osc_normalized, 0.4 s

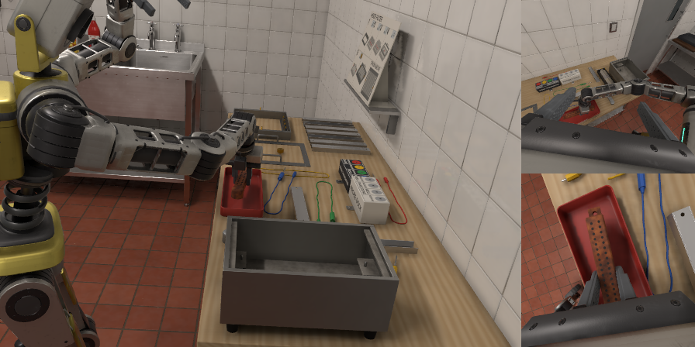R 563 104 60, 18 28 -94, 84 -55 0, 28. L 344 133 539, 46 -69 -56, -87 -48 -12, 110. Base. Camera -10 -1084 657, 43 81 -40, 90 -44 8

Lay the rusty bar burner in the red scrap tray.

[0.001, 0.002, -0.135, -0.002, 0.001, -0.013, 1.00, 0.000, 0.000, 0.000, 0.000, 0.000, 0.000, -1.00, 0.000, 0.000, 0.000]
